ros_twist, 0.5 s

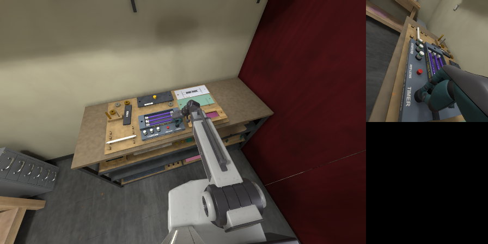R 590 155 895, 1 -1 -100, 32 95 -1, 0, tips 16 45 119, 23 53 121, 6 52 120, -9 31 76, -18 31 67. Base. Camera 25 164 1658, 60 -6 -80, -9 -100 0

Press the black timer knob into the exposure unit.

twist: {linear: {x: 0.000, y: 0.002, z: 0.010}, angular: {x: 0.00, y: 0.00, z: 0.00}}
gripper: {position: 0.000}
thumb: {thumb_x: -0.007, thumb_y: -0.055, thumb_z: 0.026}
index: {index_x: 0.005, index_y: 0.035, index_z: 0.012}
middle: {middle_x: 0.002, middle_y: 0.031, middle_z: 0.013}
ring: {ring_x: 0.001, ring_y: 0.001, ring_z: 0.003}
little: {little_x: -0.001, little_y: 0.000, little_z: 0.001}
cmd_vel: {linear: {x: 0.000, y: 0.000}, angular: {z: 0.000}}
